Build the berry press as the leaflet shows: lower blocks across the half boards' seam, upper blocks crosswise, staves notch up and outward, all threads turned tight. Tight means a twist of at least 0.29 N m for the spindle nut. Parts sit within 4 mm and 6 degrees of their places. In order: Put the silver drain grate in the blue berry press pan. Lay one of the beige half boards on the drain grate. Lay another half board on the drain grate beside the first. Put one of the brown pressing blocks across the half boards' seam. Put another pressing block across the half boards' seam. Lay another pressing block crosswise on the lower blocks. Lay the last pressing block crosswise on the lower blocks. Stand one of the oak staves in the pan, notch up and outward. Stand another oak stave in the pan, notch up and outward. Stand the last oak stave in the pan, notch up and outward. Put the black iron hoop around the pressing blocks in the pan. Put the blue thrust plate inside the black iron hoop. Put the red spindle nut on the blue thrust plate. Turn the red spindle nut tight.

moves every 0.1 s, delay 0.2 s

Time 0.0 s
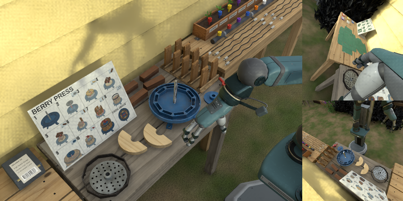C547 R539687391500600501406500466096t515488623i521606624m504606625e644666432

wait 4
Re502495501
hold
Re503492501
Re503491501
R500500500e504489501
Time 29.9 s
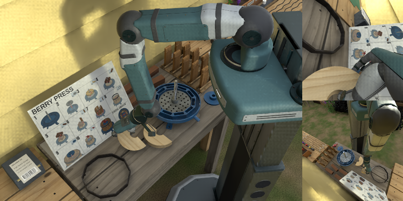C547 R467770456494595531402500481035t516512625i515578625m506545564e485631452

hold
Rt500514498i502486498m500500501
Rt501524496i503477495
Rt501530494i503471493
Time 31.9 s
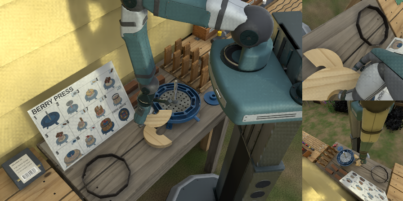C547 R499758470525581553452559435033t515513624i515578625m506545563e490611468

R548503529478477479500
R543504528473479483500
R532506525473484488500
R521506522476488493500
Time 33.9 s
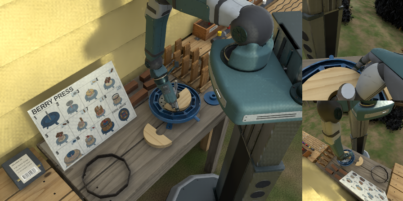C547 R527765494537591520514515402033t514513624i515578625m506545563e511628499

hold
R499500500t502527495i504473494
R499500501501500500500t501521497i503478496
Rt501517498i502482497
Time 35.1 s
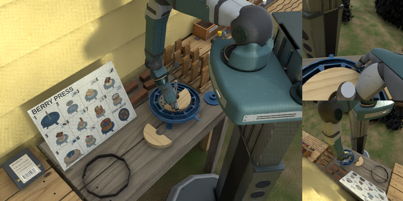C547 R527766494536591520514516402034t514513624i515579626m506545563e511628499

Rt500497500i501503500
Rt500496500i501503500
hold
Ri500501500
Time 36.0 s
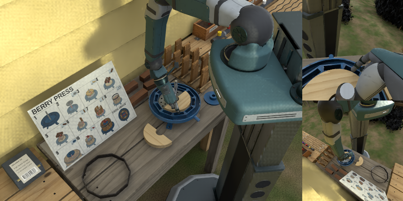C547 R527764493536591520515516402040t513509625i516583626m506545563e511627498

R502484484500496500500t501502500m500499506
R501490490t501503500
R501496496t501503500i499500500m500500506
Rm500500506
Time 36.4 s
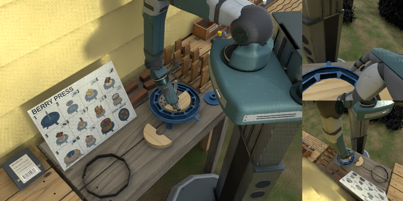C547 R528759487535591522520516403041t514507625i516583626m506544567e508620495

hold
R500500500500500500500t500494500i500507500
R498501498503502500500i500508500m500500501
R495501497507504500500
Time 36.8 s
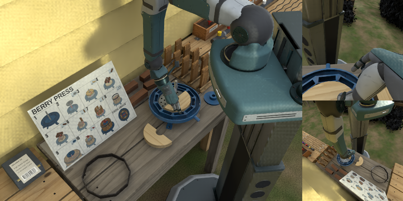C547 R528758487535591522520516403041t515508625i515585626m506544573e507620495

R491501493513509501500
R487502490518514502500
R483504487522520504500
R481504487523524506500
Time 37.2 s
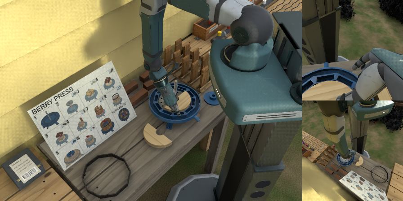C547 R525759485537587531511529405049t515503625i515591626m506544574e503617491

R482505489521527509500
R483506491519529511500
R484508493516530513500
R484508494513530514500
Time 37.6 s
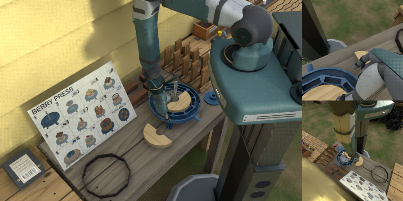C547 R516761480543579543469558425049t515503625i515591626m506544574e497615482

R485508495511530515500
R485508495509531516500
R485509495507531517500
R485509494505530518500
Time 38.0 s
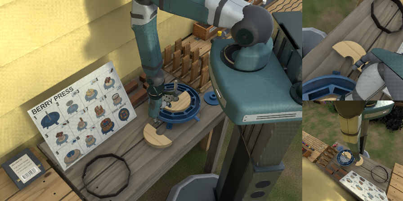C547 R510764477545581538435559453049t515503625i515591626m506544574e495617479

R486509494503530519500
R487510495501530520500
R487510496500529521500
R488511497498528522500
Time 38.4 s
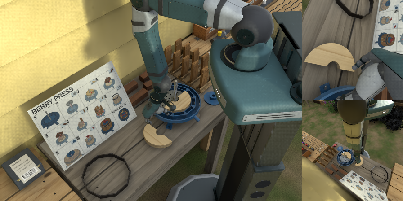C547 R503769475535591523407537496049t515503625i515591626m506544574e494624478

R489512498497527522500
R491511499496524521500
R494509500497517516500
R496506500498511511500
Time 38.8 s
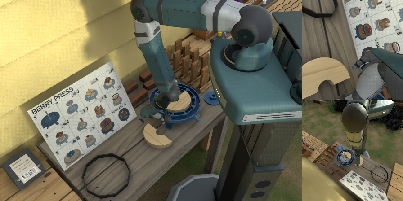C547 R498773473515598511405511529049t515503625i515591626m506544574e495635477

hold
hold
R500500500500500500500
hold
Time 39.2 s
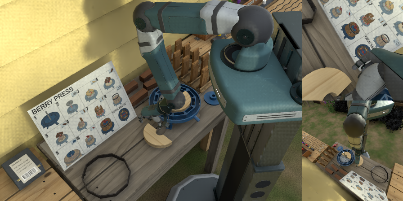C547 R496775473503600507409500542049t515503625i515591626m506544574e496640477

R500502500t500504500i500497500
R500509500
R501517499t500504500i500497500
R501521499t500504500i500497500
R500519500t500504500i500496500
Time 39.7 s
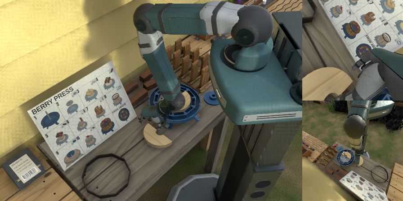C547 R497780473503600507409500542043t515507624i515588626m506544574e496643476

R500512500
Rt500503500i500496500
Rt500503500i500496500
Rt500503500i500496500
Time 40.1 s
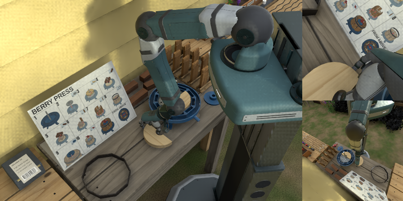C547 R497784473503600507409500542038t515510624i515584626m506544574e497648476

Rt500498500i500496500
Rt500501500i500498500
Rt501506500i501495500m500500498
Rt501508499i501495499m500500497
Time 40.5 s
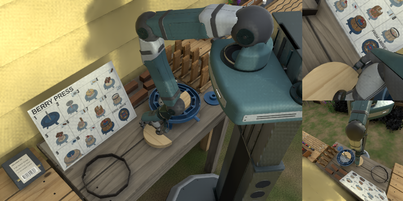C547 R497784473503600507409500542036t515511625i515581626m506544574e497648476

R500499500t501508499i501494499m500500497
R500492500i500493499m500500497
R500484500m500500497
R500478501m500500497
R500476500t500507500m500500497
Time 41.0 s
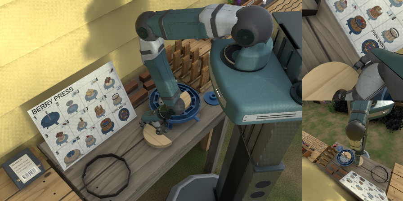C547 R497782473503600507409500541034t515513624i515580625m506544570e497645476

R500476500
R499480500m500500497
R499488500
R500495500
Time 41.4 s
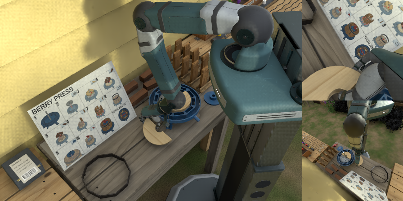C547 R497771473503600507409500542034t515513625i515580625m506544566e495636477

hold
hold
Rt499509499i501490499m500501500
Rt500519497i502481497m500501501
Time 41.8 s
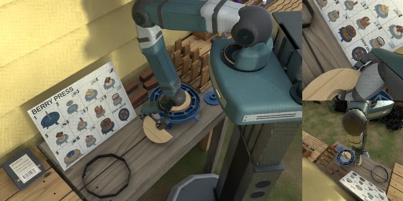C547 R497770473503600507409500542034t515513625i515580625m506544565e495635477

Rt501529494i503472494m500501500
Rt502530494i503471494m500500499
Rt502530493i503470493
Rm500500499
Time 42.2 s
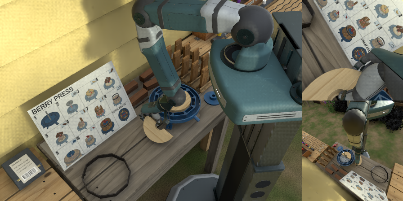C547 R497770473503600507409500542033t514514624i515579625m506545564e495635477

R500499500
R500492502499502500500
R501484506498504501500
R504478518496513502500
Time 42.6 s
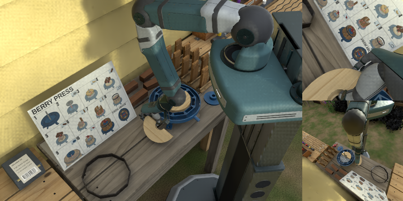C547 R497769473503600506409500542033t514514624i514579625m506545564e495634478

R508477531492523504500
R512479542490530505500
R514482548490533506500
R515486550490534507500
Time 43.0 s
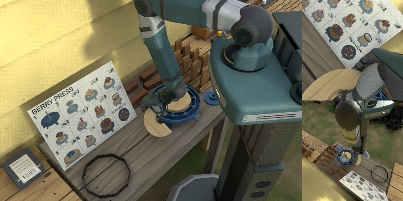C547 R499761482499600498421501562033t514514624i514579625m506545564e501624488

R517489551490534508500
R520493551491534508500
R523497551492533509500
R528502549493533510500
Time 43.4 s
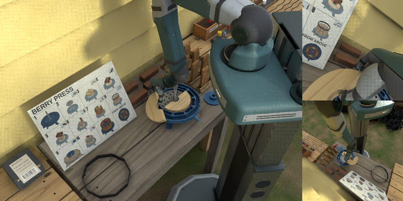C547 R505756504482597486465507593033t514514624i514579625m506545564e515617502

R533506544494534511500
R539511533496533512500
R542513521498531512500
R539513507500526511500
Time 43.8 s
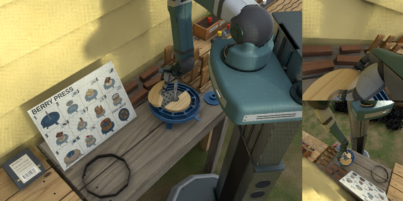C547 R517758522461592491511514598033t514514624i514579625m506545564e531620512

R531511497502520510500
R522509492502513507500
R514506492502508505500
R507503496
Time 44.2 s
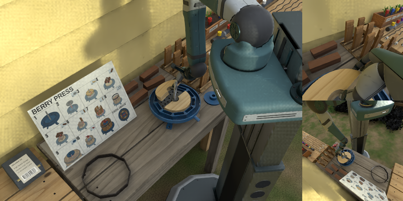C547 R528762524448585505536517592033t514514624i514579625m506545564e541629516

hold
R500500500500500500500
hold
R500500499
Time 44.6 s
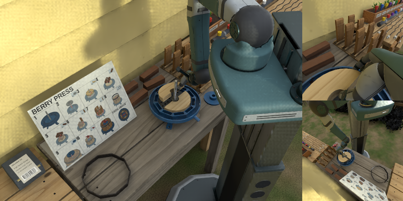C547 R531763523446584509540517590033t514514624i514579625m506545564e542632516

R500499495
R501499491500499500500
R501501491
R500504492
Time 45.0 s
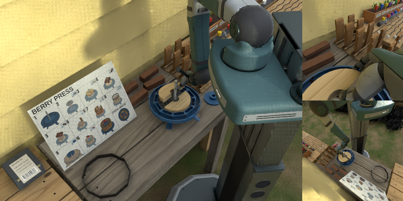C547 R531763520446584508540516590033t514514624i514579625m506545564e542632516

R500507495
R500508497
R500505499
hold
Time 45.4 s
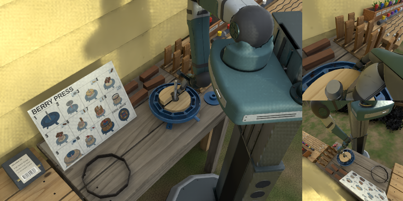C547 R531765519446584508539517590033t514514624i514579625m506545564e542635515

hold
hold
R500500500500498499500t501524495i504476495m500500499
R499500500501498498500t500519497i503481497
R499499500501498499500t499516498i502484498
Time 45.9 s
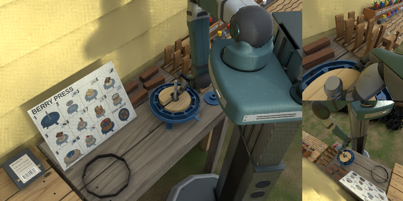C547 R531766518446584508539516591033t515514624i514579625m506545564e542636515

Rt499514498i501486498
Rt500512499i501488499
R500500500t500511499i501490499
hold
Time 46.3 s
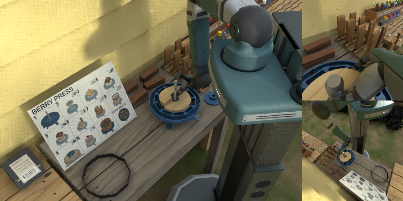C547 R531766519447585508537515592034t514513624i515579625m506545563e542636515

Rt501510499i501491499
Rt501507500i501493500
Rt500502500i500498500
Rt500499500i500501500
Rt500497500i500503500
Rt500497500
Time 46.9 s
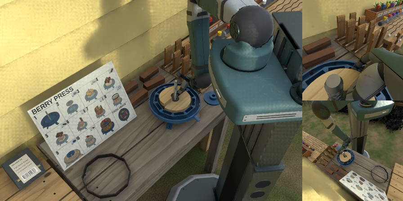C547 R531766519447585508537515592035t514512625i515580626m506545563e542636515

hold
hold
Rt501496500
R500499500
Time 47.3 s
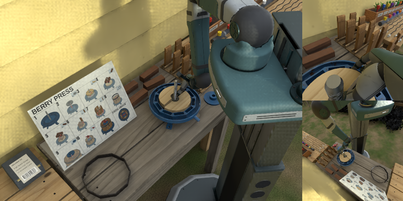C547 R531766519447585508537515592037t513512625i516583626m506545563e542636515

R503493506500502500500t501495500
R506487511500503500500t502494500
R507483515500503500500
R506484515500503500500t501501500m500499504
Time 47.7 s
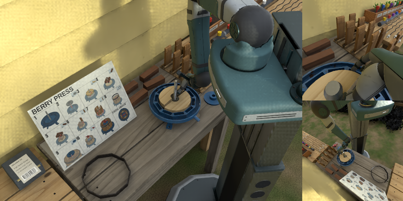C547 R532763521447584509539515591042t514507625i516583626m506545563e543632516

R504490510t501503500m500499506
Rm500500506
Rt500503500m500500506
Rm500500505
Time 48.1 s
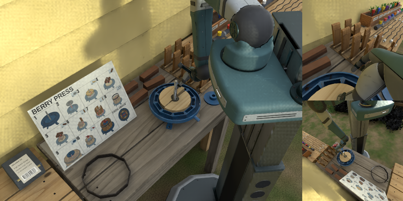C547 R534759525448585510542515590039t515509625i516583626m506544569e545627517

Rm500500504
hold
R499500502499498498500
R498500505499494495500
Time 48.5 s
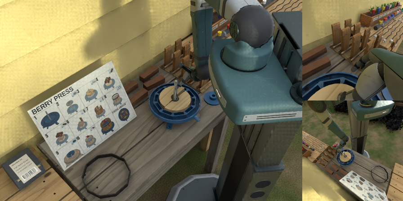C547 R534759525448585510542515590038t515510625i516583626m506544574e545627517

R495499510500488490500
R493499515500481485500
R491499519499475482500
R490501520499472480500
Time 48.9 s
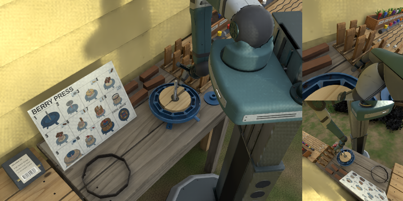C547 R533759529458591502528511595038t515510625i516583626m506544574e545623517

R490503519499473482500
R492506517500476485500
R495511511500484490500
R498515505500492495500
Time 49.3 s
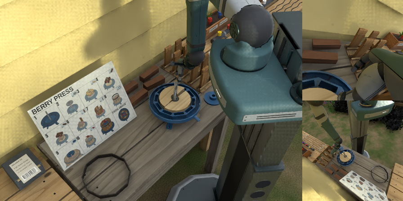C547 R530761536485598490493509599038t515510625i516583626m506544574e542619516

R499516501500497498500
R499514500
R500509500
R500504500
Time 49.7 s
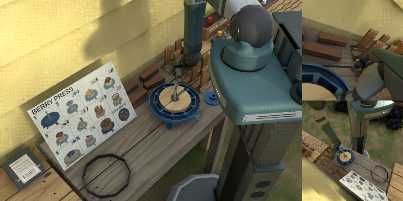C547 R529767537491599489486510599038t515510625i516583626m506544574e542624516

hold
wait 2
R500500499
R500500498
R499500497
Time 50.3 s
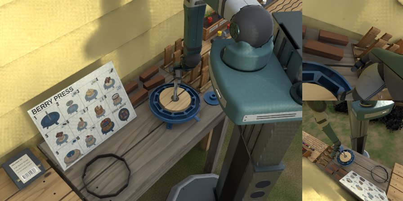C547 R529768537490599489486509599038t515510625i516583626m506544574e542625516

R499500496
R499500497500500500500
hold
Rt501499500
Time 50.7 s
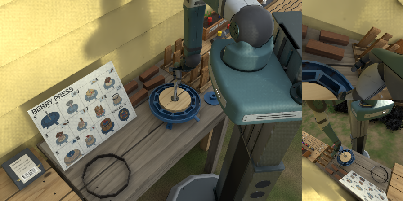C547 R529768536490599489486509599037t515511625i516583626m506544574e541626516

hold
hold
R501497501
R501493503t501498500
R501487504
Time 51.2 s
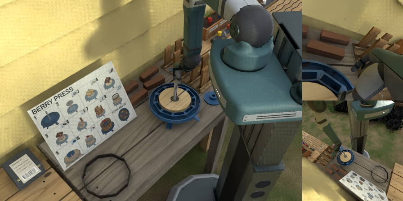C547 R529767536490599489486510599038t515511625i516583626m506544574e541625516

R501483503t500499500
R500486502t499500500
R500494500
Rt500501500
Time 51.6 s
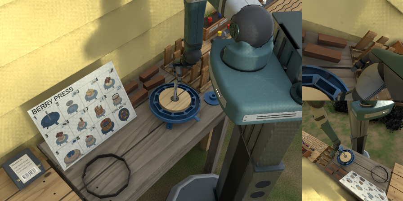C547 R529762537490599489486509599038t515510624i516583626m506544574e542619516

hold
hold
R496500496500498499500
R491499490501494499500
R480497479503487497500
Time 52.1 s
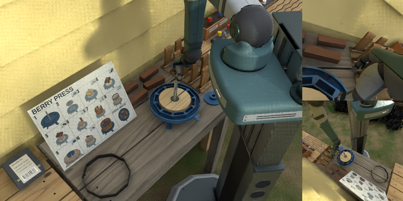C547 R528762536491599489484509598038t515510624i516583626m506544574e541619516

R469496468506479495500
R460496458507473494500
R456496452508470494500
R457496451509469495500
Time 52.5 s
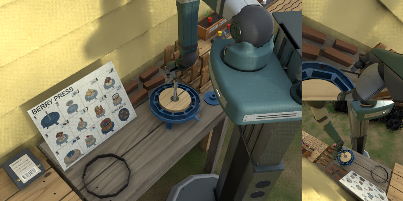C547 R518760525499600495459505591038t515510624i516583626m506544574e530619511

R461498454509471496500
R468501461507476497500
R476504470505482498500
R484509481503488499500
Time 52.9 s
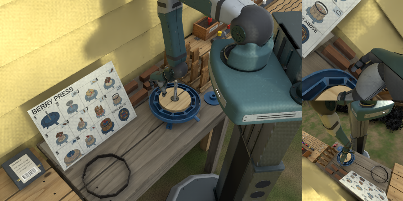C547 R502760506506599509424498565038t515510624i516583626m506544574e513621500

R491514490501494500500
R496515496500498500500
R498514498
R499510499
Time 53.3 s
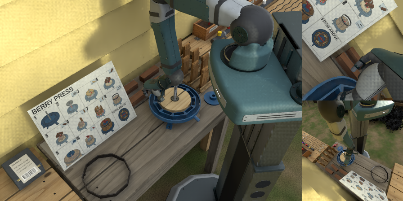C547 R499764503506599512419498559038t515510624i516583626m506544574e508626496

hold
hold
hold
hold
